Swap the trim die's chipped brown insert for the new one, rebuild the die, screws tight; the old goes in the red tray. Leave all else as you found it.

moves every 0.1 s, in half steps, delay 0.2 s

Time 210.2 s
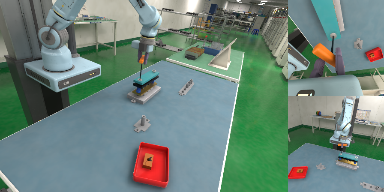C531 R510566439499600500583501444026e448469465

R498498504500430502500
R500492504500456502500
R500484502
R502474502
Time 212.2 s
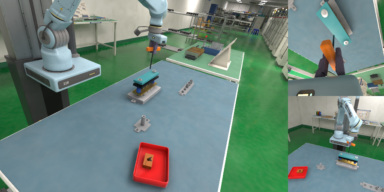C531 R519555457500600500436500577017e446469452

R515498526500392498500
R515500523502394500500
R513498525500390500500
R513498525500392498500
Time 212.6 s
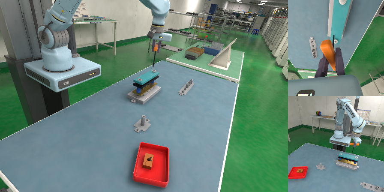C531 R523555462501600501400500506017e448472448

R513500527500394500500
R513504525500394500500
R515508523500400500500
R510516521502426500500
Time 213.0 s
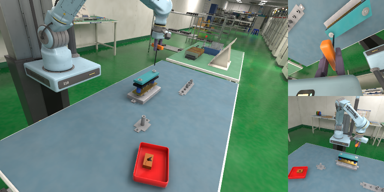C531 R525555468500600501426501433017e452475445

R510524517502458500500
R507528511500480500500
R503526506
R500518502
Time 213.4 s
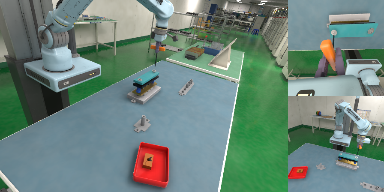C531 R528559471500600502465502406017e456480442

R500508500
hold
hold
R500500500
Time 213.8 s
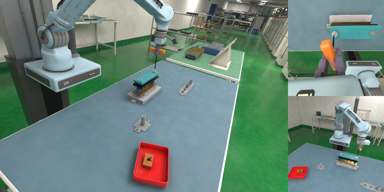C531 R528562472500600502466501406017e458482442

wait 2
R498504498500498500500
R498508498500498502500
R498512498
R500514500
R500510500
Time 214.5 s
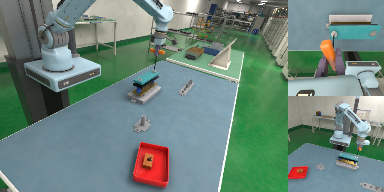C531 R528563472499600502467501406017e458482442

hold
hold
R498504502500542500500
R494504503500586500500
R494504505500602500500
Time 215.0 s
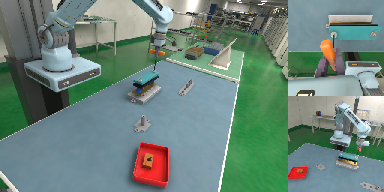C531 R528564472499600501467501406017e459482442

R496504504500604500500
R497504506500606500500
R499504506500608498500
R499504506500608498500
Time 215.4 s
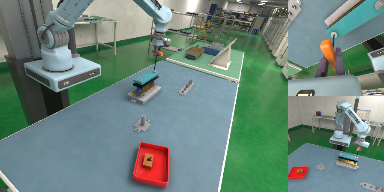C531 R527564472500600502414501449017e457479447

R501504506500610500500
R503504506500608500500
R505502506500612500500
R504502504498612500500
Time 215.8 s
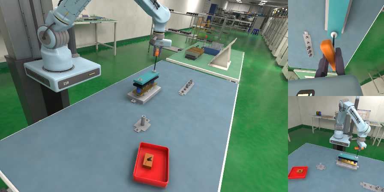C531 R526564474502600502403501525017e456476454

R506502503498612500500
R506502501500614500500
R508502499500614502500
R508502497498614502500
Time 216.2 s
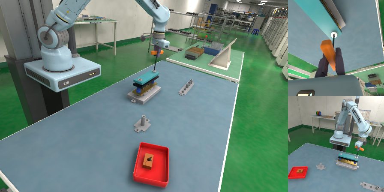C531 R527564476502600501453501588017e455475462

R508502497498614502500
R506502495498614500500
R505502493498616500500
R503502492498618502500
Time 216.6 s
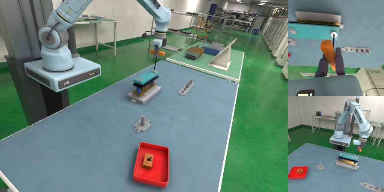C531 R529564476501600500536500593017e456476469

R503502490500618502500
R501502490500620502500e505508526
R499502490498620500500
R497502490498620500500
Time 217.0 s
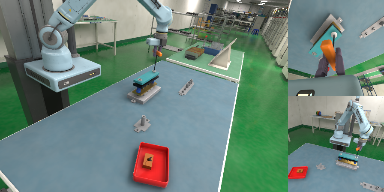C531 R530565474500600499594500533017e457477476

R495502491500620502500
R495502492500618502500
R493496495500590500500
R496488496498546500500
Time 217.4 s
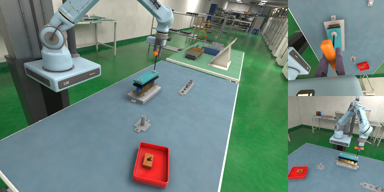C531 R530565473499600500584501446017e458479483

R498484500500486502500
R502488504500426502500
R505500506498392500500
R505500506498384500500
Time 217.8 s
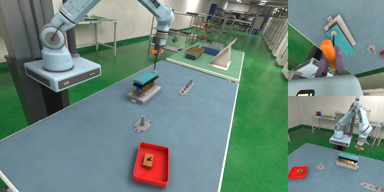C531 R529563472498600500561501421017e457479486

R501498508500384502500
R501500508500382502500
R499502508500382500500
R495500509500380500500
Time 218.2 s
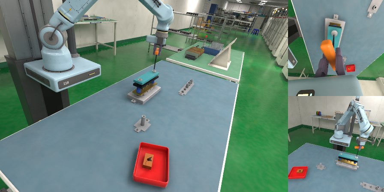C531 R530563473499600499600501494017e457477479

R494498505498382500500
R494500505498384500500
R492500505500388502500
R492500503500386502500
